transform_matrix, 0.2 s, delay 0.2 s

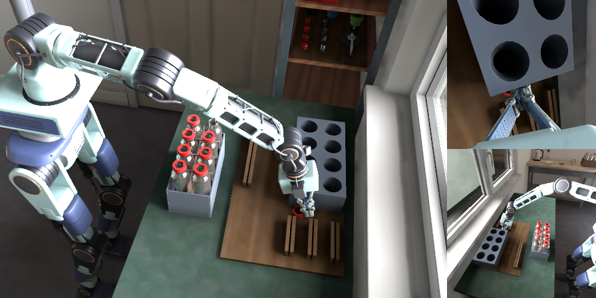R 765 -53 36, 32 4 -95, 94 11 32, 0. Base. Camera 669 -811 1101, -13 65 -75, 98 21 1
matrix: -0.113 0.942 0.315 0.765 0.994 0.106 0.038 -0.053 0.002 0.317 -0.948 0.036; gripper: 0.000
base: 0.000 0.000 0.000

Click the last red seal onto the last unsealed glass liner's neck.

matrix: -0.113 0.981 0.160 0.726 0.994 0.111 0.019 -0.058 0.001 0.161 -0.987 0.034
base: 0.000 0.000 -0.001
